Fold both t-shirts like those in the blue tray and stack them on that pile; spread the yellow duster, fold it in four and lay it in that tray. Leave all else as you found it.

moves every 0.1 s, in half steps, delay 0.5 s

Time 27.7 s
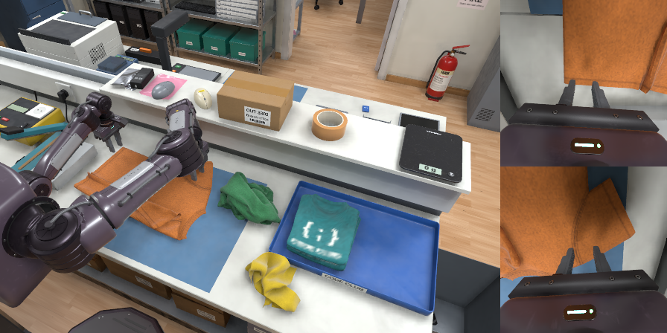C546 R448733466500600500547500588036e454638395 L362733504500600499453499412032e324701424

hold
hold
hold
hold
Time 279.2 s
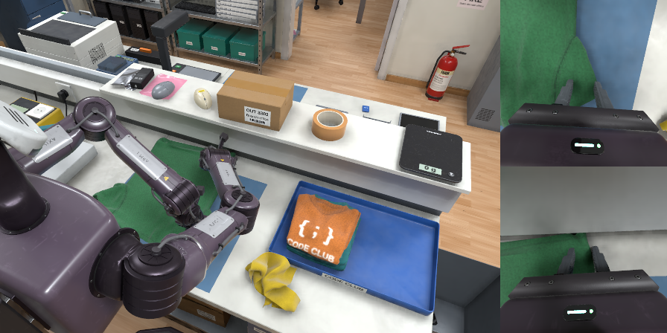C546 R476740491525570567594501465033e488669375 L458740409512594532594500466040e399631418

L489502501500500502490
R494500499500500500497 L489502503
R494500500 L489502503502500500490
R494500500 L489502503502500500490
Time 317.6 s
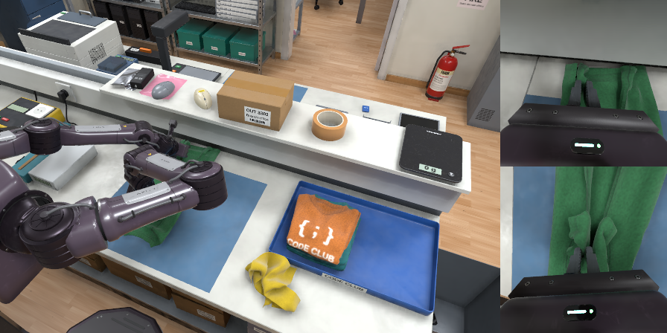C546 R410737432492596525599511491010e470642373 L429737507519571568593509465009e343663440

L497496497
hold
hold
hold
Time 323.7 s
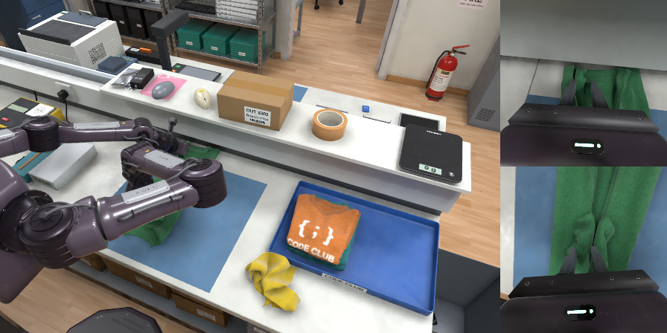C546 R411734432494597525599509491028e470640373 L430733506520571568593508465028e342661441

R505478489497486489500e493478511 L477474476497500497500
R503478488497484489500e494476509 L473474475497498497500
R503478486495484488500 L472474474497500497500
R503478486495484488504 L470474474494500499504
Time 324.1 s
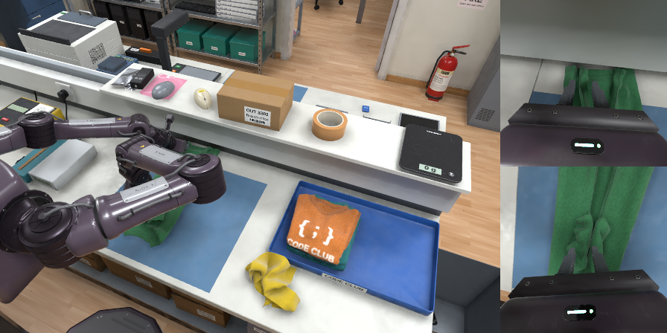C546 R412730432497597524600504493031e470638374 L429730504521571567594506465031e339660444

R503480488496484491500e494480507 L470476472494500499500
R503482486496484493500e495476503 L473478470496500499500
R505484487498484493500e499480498 L475480469496502499500
R503488486497486495503 L475482469496504501503
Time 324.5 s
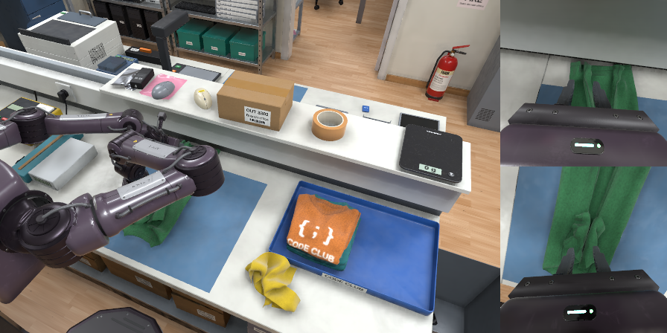C546 R413725429504598521600495505035e468633376 L424723498522572566594503466035e332659448

R503488486497486497500 L471482468495506505500
R506488485497486497500 L470484463494510509500e488494505
R506488485499486498500e503482488 L469484459495516513500
R506488483499486498504 L468484457494520517504
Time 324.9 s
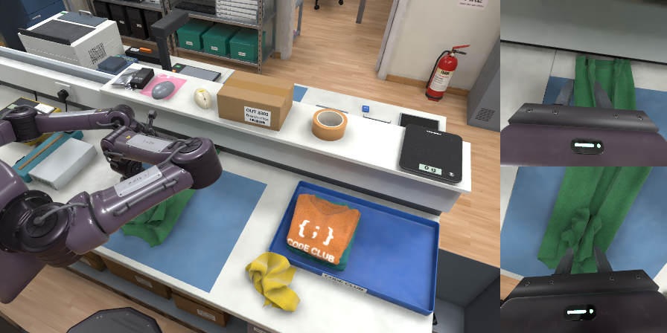C546 R415721427507598519598489516039e467629377 L418719493523574563594501465039e325660451

R506488483497486497500 L466484456493522519500
R506490483497486497500 L468484455493524521500e499458512
R506490483499484498500 L469484453494526523500e498416522
R506492483498484500500 L467486452494528523500e500412516
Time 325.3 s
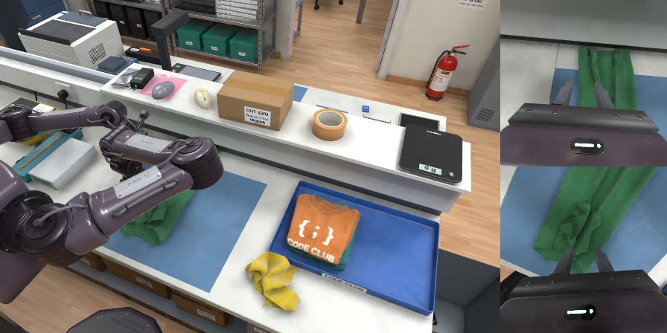C546 R416719424508598518595487528042e468626375 L412715485524577558591503459042e320661452

R504492483496486499500 L465488450494530523500e498426510
R504492483497486497503 L469490451495530521503e499442504
R504494485499484498500 L471492451495530521500e504450501
R503496486499484498500 L475494452497528518500e504458499
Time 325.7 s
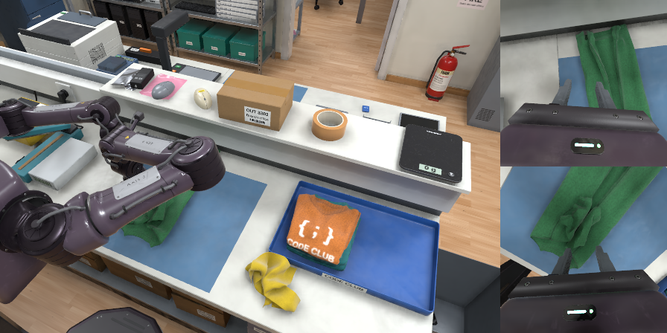C546 R418717421508598517592486537046e470623371 L406712476523583551583511445046e318657454

R502496484499484498500 L481494452498526516500e505462497
R502496486499484498500 L485496453497526512500e507460496
R500500485499482498500 L488502451498526510500e501462496
R500500485499480498500 L490502450499528506500e503468495
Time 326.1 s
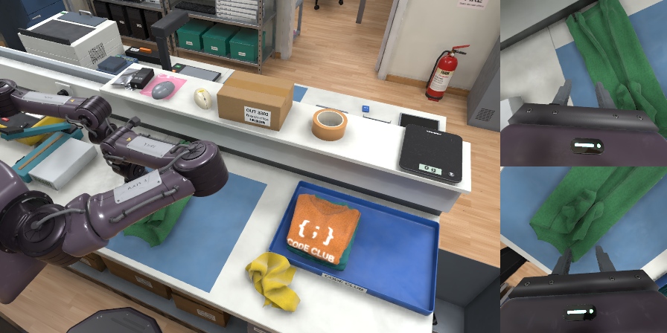C546 R420715417507598516587486548046e471623367 L400710466519588544566522428046e317640456

R500502485499480496500 L491504448497530503500e495468497
R500504485499480496500 L491508446497532503500e492472498
R499504487499478498500 L492510444496532501500e494484499
R499504487499478498500 L492512442494534500500e487496503
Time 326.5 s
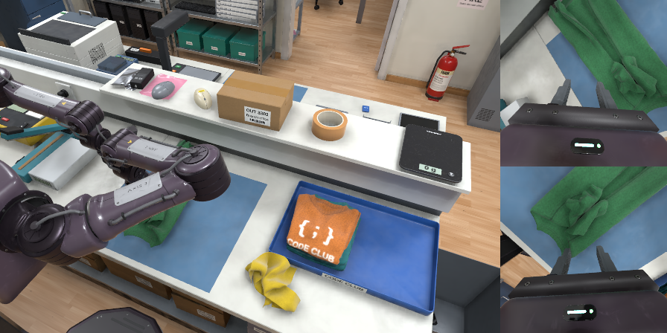C546 R421715414507599516579485560049e473622364 L396709454518591538544527414049e318631456

R500506485499478496500 L492512444494534499500
R497506487499478496500 L494512445494534499500
R497506489499478496500 L494514445494534499500
R499506489499478498500 L495514449494532499500
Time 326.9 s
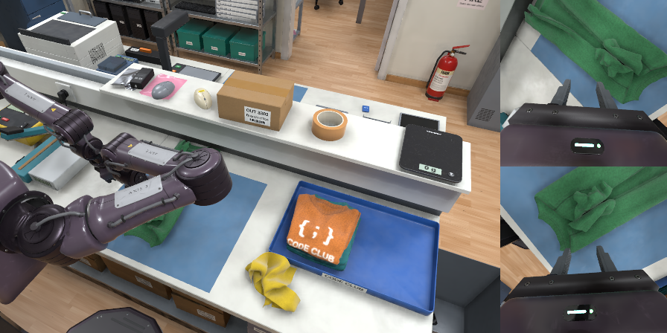C546 R421716411506599516568484572049e473623362 L394711443523592532522527406049e318624455

R499506487499480498500 L494514451495530497500
R497506489499482498500 L495512455495528497500
R496506491499484498500 L496512460495524497500
R498506493499486498500 L496512466495520497500
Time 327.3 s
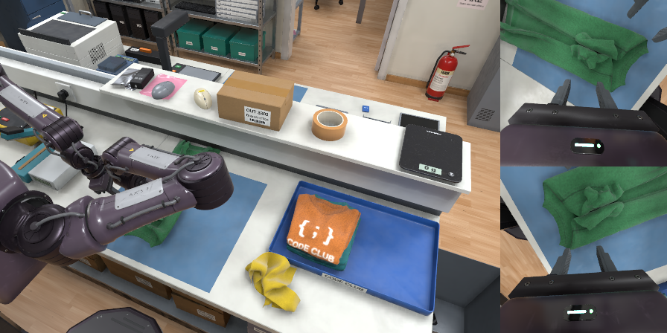C546 R422717409506599516556483581049e474623360 L393713432529593522500523403049e316624455

R498504493499490498500 L497510472495518497500e491508502
R499502496500494498500 L497506481496512499500
R499500498
hold
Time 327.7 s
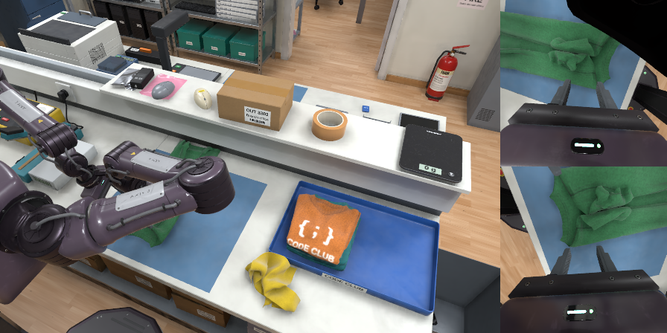C546 R422718406506599516542483589049e475625358 L393716421535593511478520404049e313628456

hold
hold
hold
hold
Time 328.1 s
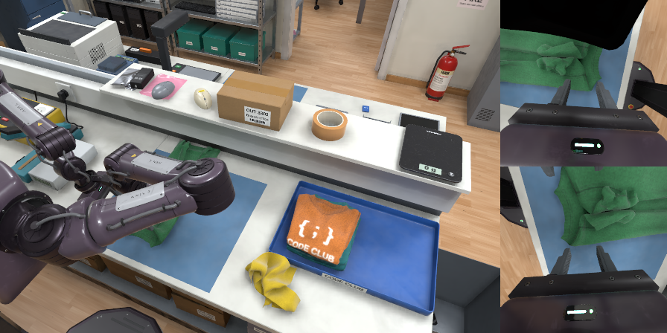C546 R422720405506599516534483592049e475625358 L392719416537593503466517408049e312629457

L498500500
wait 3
R497512497498500500497 L498514500500500500497
R495528495496500501500e499506512 L500528500498500501500
R495538495496500501500 L500538502495500503500
R497540495496498501500 L500542502495500505489
R496544493495498503500 L500544502497500505500
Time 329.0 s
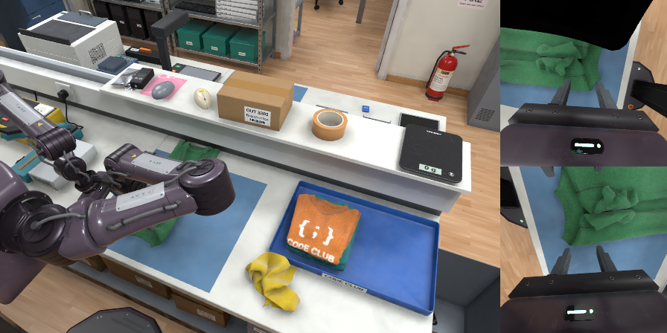C546 R422720405506599516534483592049e475625358 L393719416537593503466517407049e312630457

R496544493495500503488 L500544502497500505497
R496540493496500501500 L500542500497500503500e508522500
R497536495496500501500 L498538500498500501500e506516501
R497528497 L498528500498500501500
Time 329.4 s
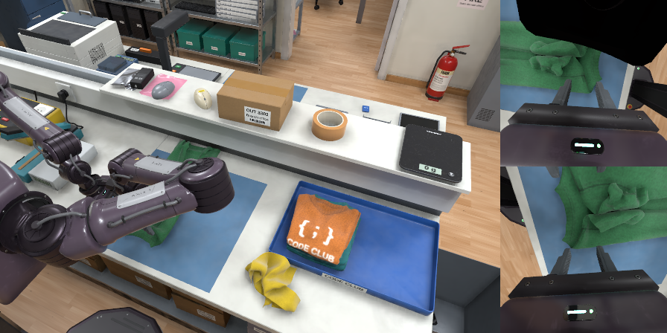C546 R421726404505599513534486593046e475627360 L393726416536593501466514407040e312633457

R497520497 L496520499
R497514497500500500500 L498514500
R499512498 L498512500500500500497
R498508500 L498508500500500500509
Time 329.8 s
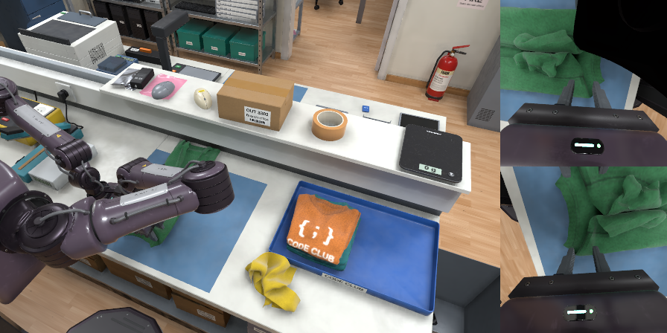C546 R421736403504600509534490594034e474632363 L393735416532595498465510407035e315639457

L498504500
R498502500 L496502499500500500490
hold
hold
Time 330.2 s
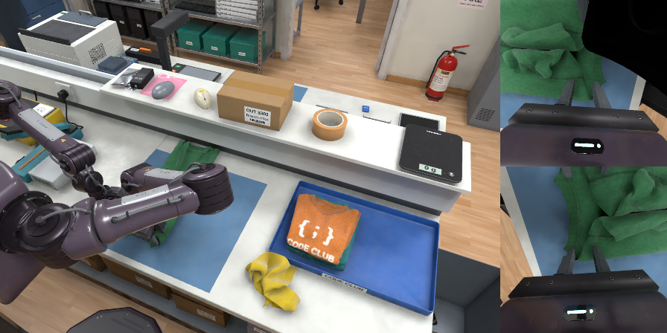C546 R421740403503600508534491594034e474635364 L393740417532595497465509407035e316642457

hold
L498502501500500498509
hold
hold
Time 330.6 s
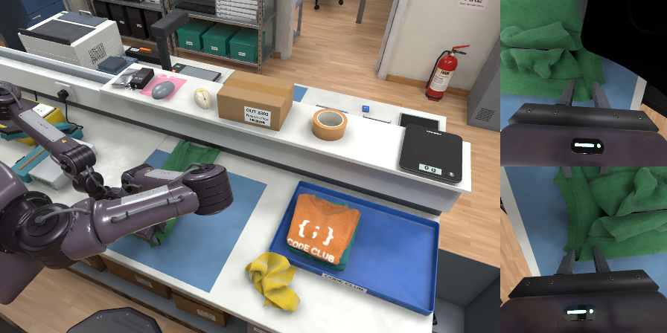C546 R421741403503600508534491594034e474635365 L394741417532595497465509407033e316642456

hold
hold
hold
hold
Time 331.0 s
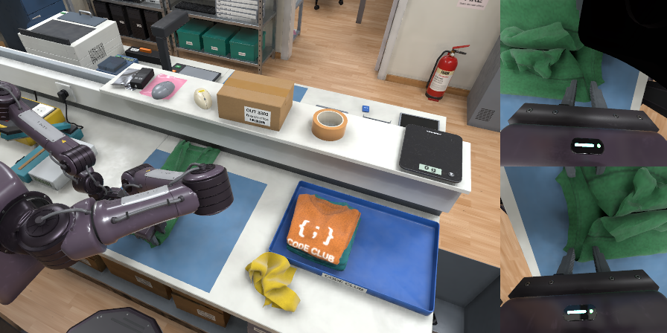C546 R421741403503600508534491594034e474635365 L394741417532595497465509407025e315643457

R498502501500500500490 L498504500500500502492
R499502504500500500490 L498504501500500502490
R499502504500500498490 L499502504502500500500
R499502504
R499502504500500500490 L499502504500500500490
R501502504502500500490 L499502506500500500490
R501502504502500500490 L499502506500500500494
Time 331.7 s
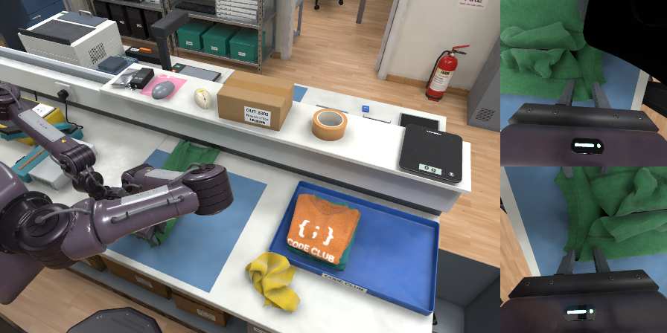C546 R421741403503600508534492594034e474635365 L394741417532595497465509407033e315643457

R501502504500500500491 L500502506
R501502504 L501502504500500500497
R501502504500500498495 L499502504500500500495
R499502504500500498495 L499502504
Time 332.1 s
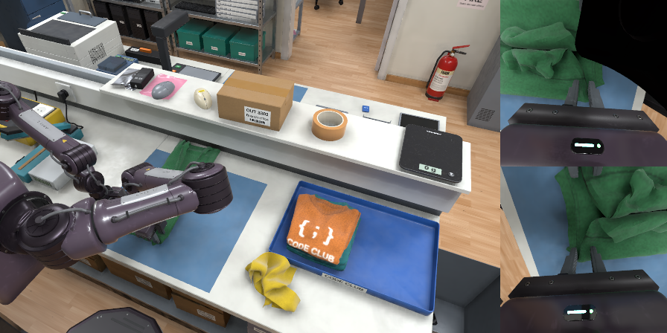C546 R421741404503600508534492594025e474635365 L394741417532595497465509407015e315642457

R500502502
hold
hold
R500502502500502500490
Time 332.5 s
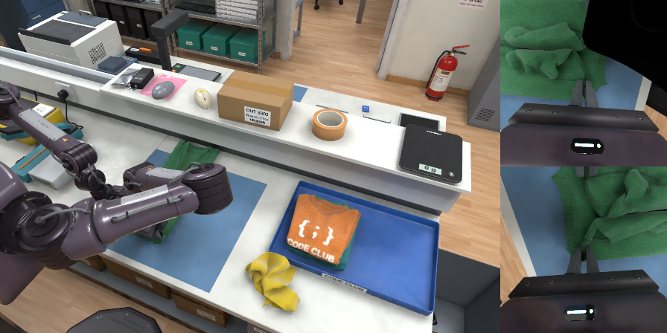C546 R422741405503600508534492594009e474635365 L394741419532595497465509407004e315642457

hold
R498502500500500500500
hold
hold
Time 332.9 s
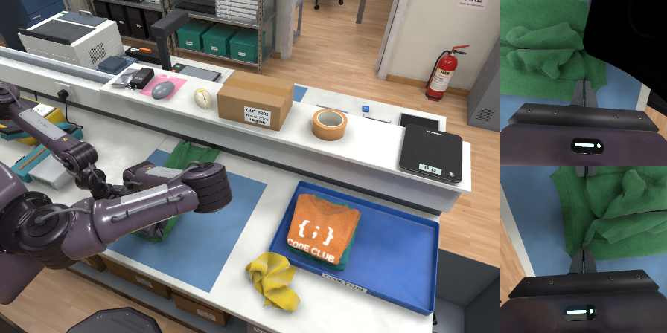C546 R422741406504600508534491594004e473635366 L394741419532595497465508407003e315642457

R498494500 L498494501
R500484500e500488500 L500484502
R500476500e501484494 L500476500
R498470500e501484494 L498470500
R499468498e502484492 L496468499
R498468500e502484492 L498468500
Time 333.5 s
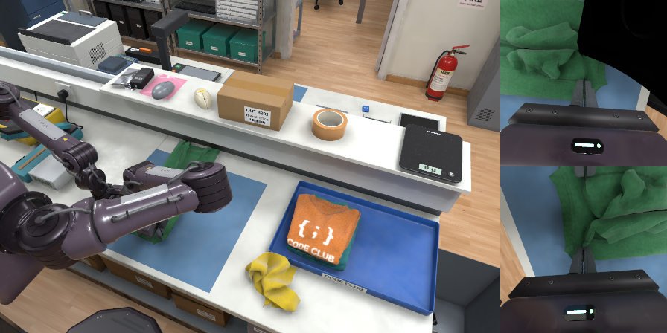C546 R422741406503600508534491594003e473635366 L394741419532595497465508407003e315642457

R498474500e501486494 L498474500
R498480500 L498482501
L498490500
R498496500
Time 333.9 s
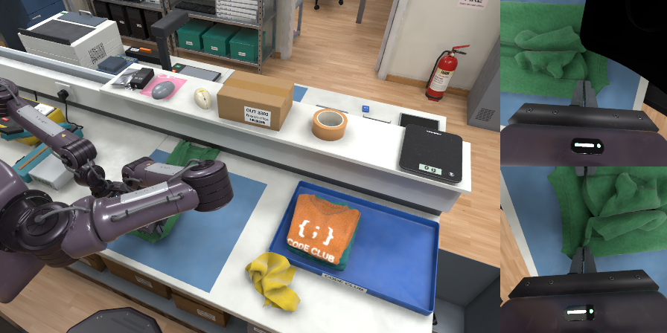C546 R422737406503600508534491594003e474633365 L395736420532595497465509407003e314639457

hold
hold
hold
hold
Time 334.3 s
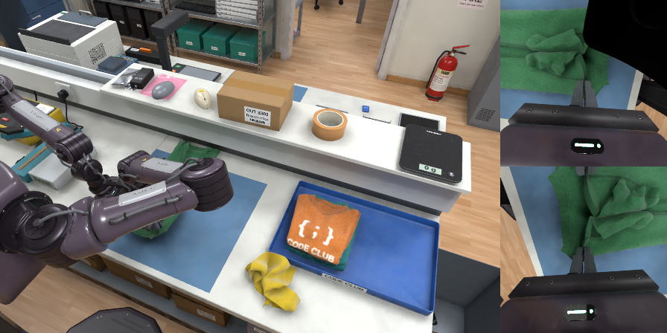C546 R422731406503600508534491594003e474630363 L395731420532595497465509407003e313636457

R498486500 L496486499
R498472500 L496472499
R497462497 L495462497
R497456495 L493458494
R497450495 L495452495e494470499
R497448495 L495448497e495464497
